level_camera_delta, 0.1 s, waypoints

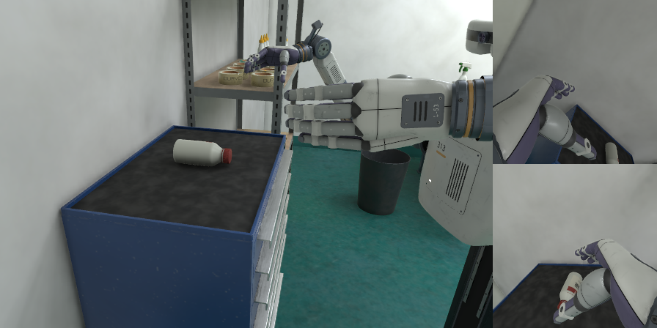R 61 171 1098, -40 56 -72, -91 -30 27, 96, tips 15 -12 123, 21 106 124, 4 106 125, -13 107 122, -28 104 102. L 110 99 449, -47 18 86, 88 0 47, 96, tips 15 12 123, 21 -106 124, 4 -106 125, -13 -107 122, -28 -104 102. Base. Camera 444, 1 40 92, 100 -2 0

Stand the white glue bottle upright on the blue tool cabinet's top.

R470528480521484511500 L500500500 B500500500
